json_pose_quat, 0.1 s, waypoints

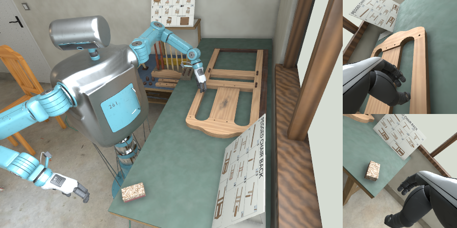R 291 -401 166, 0 0 -100, 91 42 0, 64, tips 15 7 124, 21 86 125, 5 86 125. L 243 514 87, -9 10 -99, -88 47 13, 24, tips 15 -27 125, 24 -67 126, 6 -66 125. Base. Camera 910 -436 896, -54 53 -65, 77 63 -13
{"right": {"position": [0.291, -0.401, 0.166], "rotation": [0.003, -0.538, -0.843, 0.000], "gripper": 0.064, "thumb": [0.015, 0.007, 0.124], "index": [0.021, 0.086, 0.125], "middle": [0.005, 0.086, 0.125]}, "left": {"position": [0.243, 0.514, 0.087], "rotation": [0.011, 0.512, -0.856, -0.067], "gripper": 0.024, "thumb": [0.015, -0.027, 0.125], "index": [0.024, -0.067, 0.126], "middle": [0.006, -0.066, 0.125]}, "base": [0.000, 0.000, 0.000]}

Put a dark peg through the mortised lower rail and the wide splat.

{"right": {"position": [0.291, -0.401, 0.167], "rotation": [0.003, -0.538, -0.843, -0.002], "gripper": 0.065, "index": [0.021, 0.087, 0.125], "middle": [0.005, 0.087, 0.125]}, "left": {"position": [0.191, 0.554, 0.088], "rotation": [0.010, 0.578, -0.814, -0.058], "gripper": 0.020, "thumb": [0.015, -0.031, 0.123], "index": [0.024, -0.063, 0.125], "middle": [0.006, -0.062, 0.125]}, "base": [0.000, 0.001, 0.000]}
